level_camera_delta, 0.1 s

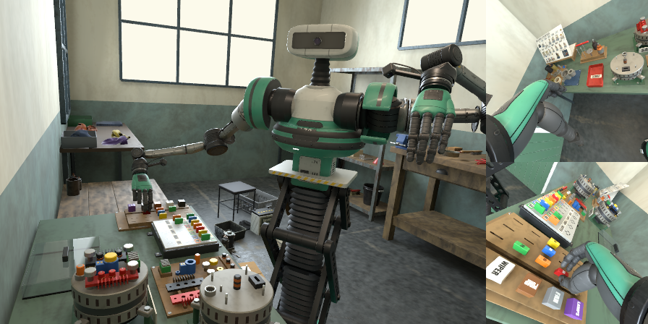R -357 504 1269, 3 100 -7, 42 -8 -90, 15, tips 15 32 124, 24 62 125, 6 61 125, -10 40 66, -22 39 59. L 370 115 690, 0 100 0, 49 0 87, 96, tips 15 12 123, 21 -106 124, 4 -106 125, -13 -107 122, -28 -104 102. Base. Camera 554, 1 22 97, 100 -6 0

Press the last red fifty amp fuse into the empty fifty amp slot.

R500505500500500500499t500500500i500500500m500500500r500500500l500500500 L500500500 B500500500
